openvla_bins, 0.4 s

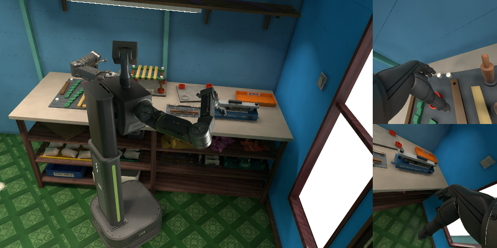R 166 -48 1616, -8 80 59, 78 -32 54, 81, tips 13 -10 103, 18 89 104, 3 90 105, -11 90 102, -24 88 86. L -726 -413 2234, -8 80 60, 54 54 -65, 76, tips 13 5 105, 18 -83 105, 3 -83 105, -11 -84 102, -23 -83 89. Base. Camera 1184, 8 -80 -59

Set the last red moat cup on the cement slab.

128 128 128 128 128 128 255 128 128 128 128 128 128 128 128 128 128 128 128 128 128 128 83 161 138 129 118 121 241 128 128 128 128 128 128 128 128 128 128 128 128 128 128 128 128 128 128
